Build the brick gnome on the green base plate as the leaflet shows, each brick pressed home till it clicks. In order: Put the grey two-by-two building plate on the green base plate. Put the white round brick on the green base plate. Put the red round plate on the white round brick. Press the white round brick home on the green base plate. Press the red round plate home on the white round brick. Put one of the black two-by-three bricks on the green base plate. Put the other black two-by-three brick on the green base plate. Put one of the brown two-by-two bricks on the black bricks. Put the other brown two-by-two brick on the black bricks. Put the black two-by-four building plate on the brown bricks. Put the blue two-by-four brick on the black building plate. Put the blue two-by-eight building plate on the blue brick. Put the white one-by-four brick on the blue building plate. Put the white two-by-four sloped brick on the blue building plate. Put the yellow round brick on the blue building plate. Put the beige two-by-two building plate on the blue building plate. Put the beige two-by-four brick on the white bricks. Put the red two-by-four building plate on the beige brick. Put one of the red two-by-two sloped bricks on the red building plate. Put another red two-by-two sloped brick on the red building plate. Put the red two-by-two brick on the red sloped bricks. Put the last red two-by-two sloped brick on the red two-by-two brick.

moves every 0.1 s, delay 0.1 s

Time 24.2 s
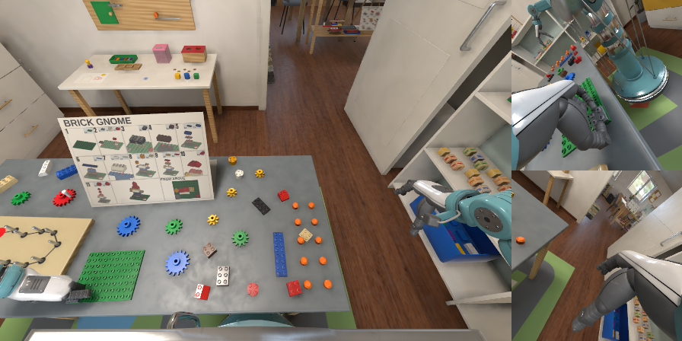C551 R597623313500600500516500599096t515488623i521606624m504606625e610590220 L378658272500600500400500493016t517475607i518433608m506455563e366567220 E500552

L500502500
hold
hold
L500500500t500498499i501503499
L500499500t500500501i500501500
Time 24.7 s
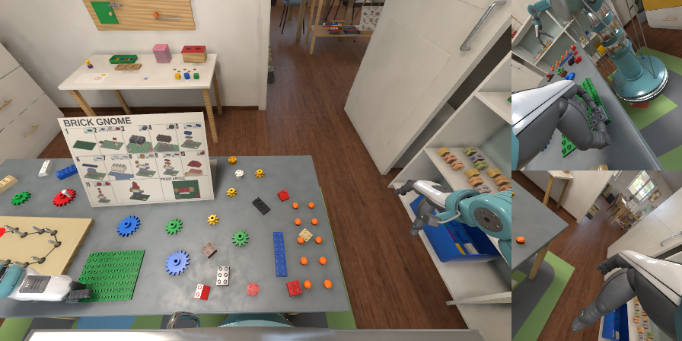C551 R597623313500600500516500599096t515488623i521606624m504606625e610590220 L378658272500600500400500494016t517475607i518433608m506455563e366567220 E500552

L500499500500500499500t500501500i500499500
Lt500502500i500498500
Lt500503500i500497500
L500499500t499504500i499495500m500500501
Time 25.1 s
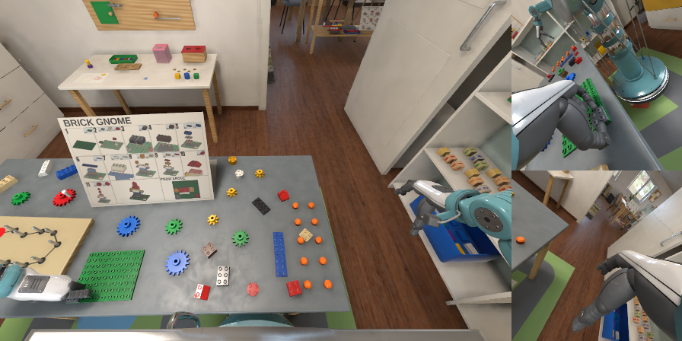C551 R597623313500600500516500599096t515488623i521606624m504606625e610590220 L378657272500600500400500493017t517476607i518432608m506455563e366567220 E500552

L500494500t500504499i499494499m500501505
L500490500t501496499i500504499m500501511
L500493500
Li500505500m500500506
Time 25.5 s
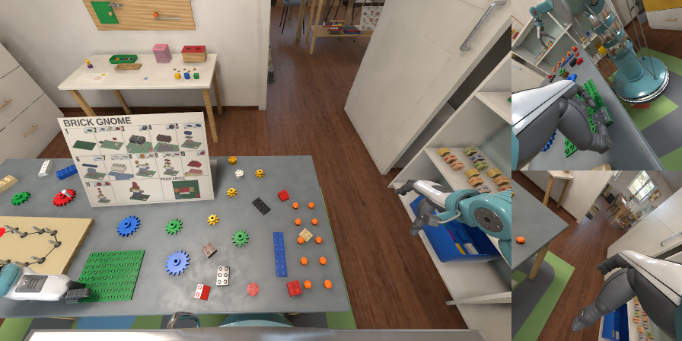C551 R597623313500600500516500599096t515488623i521606624m504606625e610590220 L378655272500600500400500493022t517479606i517428608m506457568e366565219 E500552

L499501501t500497500i500505500
Lt500498500i500505500
L500501501t500498500i501505500
L501501500t500497500i500505500
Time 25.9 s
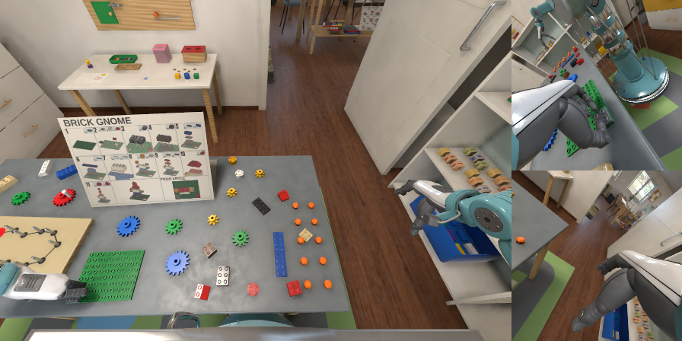C551 R597623313500600500516500599096t515488623i521606624m504606625e610590220 L378655272500600500400500493012t517473606i518436608m506457574e366565219 E500552

Lt500496500i500505500
Lt500496500i500505500
Lt500496500
Lt500496500i500502500
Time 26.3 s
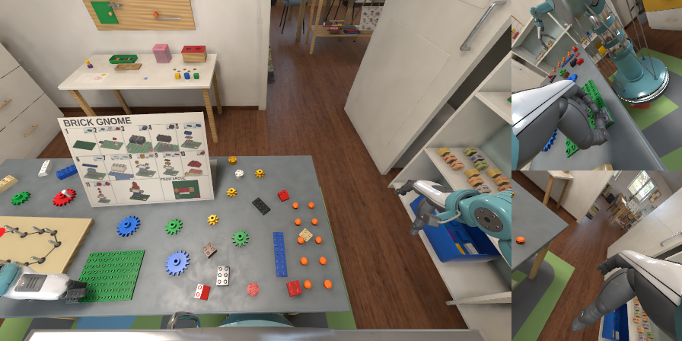C551 R597623313500600500516500599096t515488623i521606624m504606625e610590220 L378655272500600500400500493005t517469606i518442608m506457574e366565219 E500552

Lt500496500
L500502500t501496500
L499504500t500501500
L499506500t501499499i501503499m500500499
